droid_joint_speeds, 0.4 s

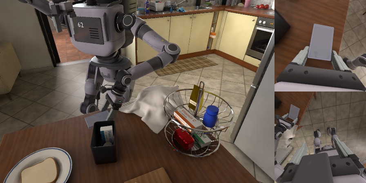R joints 124 1 -86 82 -56 98 -95, 338 45 377, 0 0 -100, 0 -100 0, 94. L joints 29 65 -49 107 -115 49 -3, 456 294 18, 42 -33 -85, -62 -78 0, 74. Torso joints 337. Camera 967 703 568, -76 -35 -55, -41 91 -2

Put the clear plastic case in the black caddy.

[0.00, 0.00, 0.00, 0.00, 0.00, 0.00, 0.00, 0.00, 0.14, 0.15, 0.21, 0.18, 0.31, 0.24, 0.41, 0.32, 0.000]
